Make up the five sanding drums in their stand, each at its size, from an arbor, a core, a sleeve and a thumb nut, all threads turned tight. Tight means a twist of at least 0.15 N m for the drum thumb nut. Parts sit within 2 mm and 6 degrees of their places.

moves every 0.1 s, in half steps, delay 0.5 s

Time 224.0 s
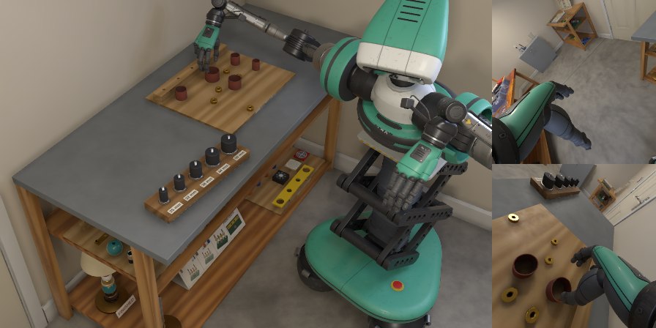C542 R467808735499600501458500409066t515506625i524587626m506587625r490540566l479539559e547781724 L596754514499600500571501570096t515512623i521394624m504394625r487393622l472396602e685750515

hold
hold
hold
R500516500
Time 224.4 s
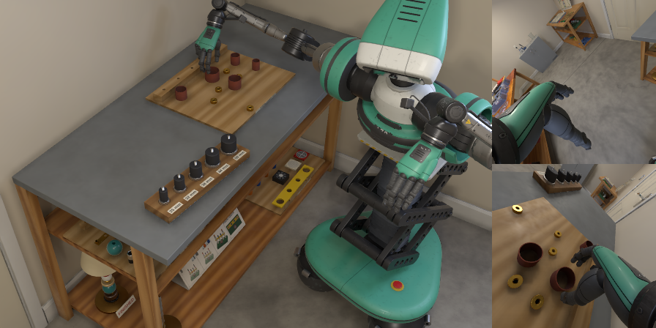C542 R468812738499600502458501409066t515506625i524587626m506587625r490540566l479539559e546781724 L596754514499600500571500570096t515512623i521394624m504394625r487393622l472396602e685750515

R503532500500502500500e506508505
R503538500e509510504
R503534500
R500520500500500500500
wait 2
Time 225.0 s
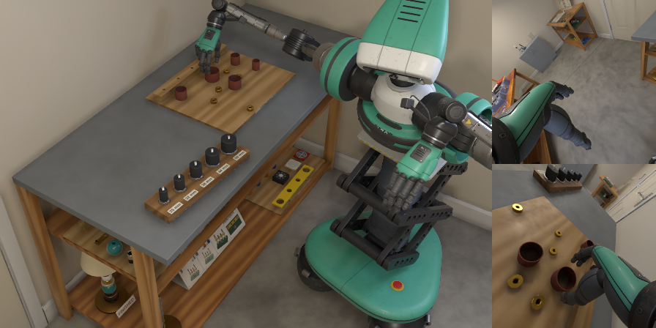C542 R468814738499600502458501409066t515506625i524587626m506587625r490540566l479539559e546781724 L596754514499600500571500570096t515512623i521394624m504394625r487393622l472396602e685750515

hold
Rt500503499i500497499m500495500
hold
Rt500504500i500496500m500495500
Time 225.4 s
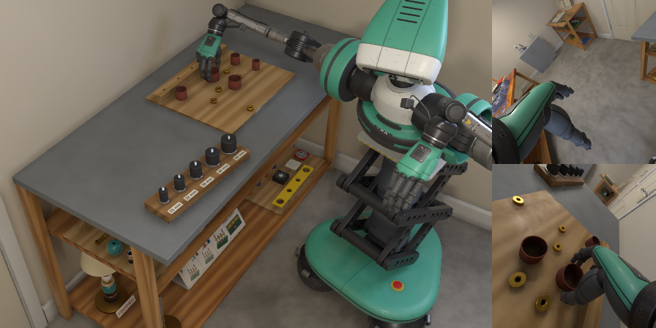C542 R468820739500600502457502410066t515506625i524587626m506587625r490540566l479539559e548783724 L596754514499600500571501570096t515512623i521394624m504394625r487393622l472396602e685750515

Rt499506500i500495500m500495500
Ri500494500m500495500
Rt500504500m500495500
Rt500499500i500495500m500495500
Rt500501500i500499500m501500500
Rt500507500i499498500m500499500r500501499
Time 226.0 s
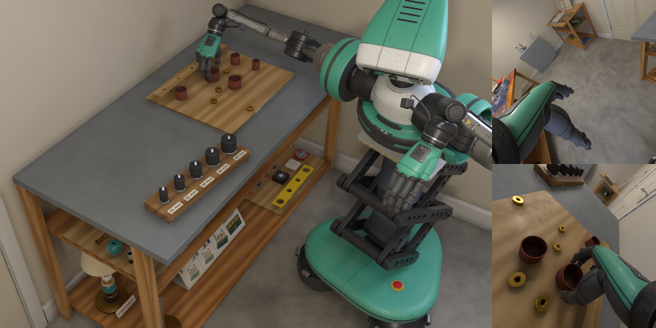C542 R468820739500600502457502410059t516509624i524584625m506582625r490540566l479539559e548783724 L596754514499600500571500570096t515512623i521394624m504394625r487393622l472396602e685750515

Rt501513499i499498500m500498499r500500497l501500498
Rt501513499i499496500m500495499
Rt501512498i500493499m500493498r500500497l501501497
R501488496r500500497
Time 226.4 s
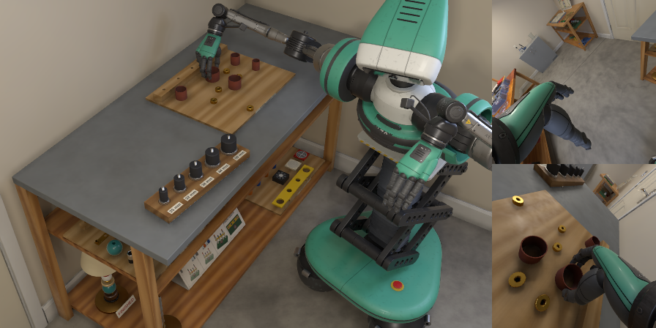C542 R468820739500600502457502410051t515512624i524578625m506578625r490540566l479539559e548783724 L596754514499600500571500570096t515512623i521394624m504394625r487393622l472396602e685750515

R502466487500498500500r500500497l501500497
R505456466500496500500t500512499r500500497l500500498
R511464438500494500500
R515474419498494499500m500494499r500501497l500500498
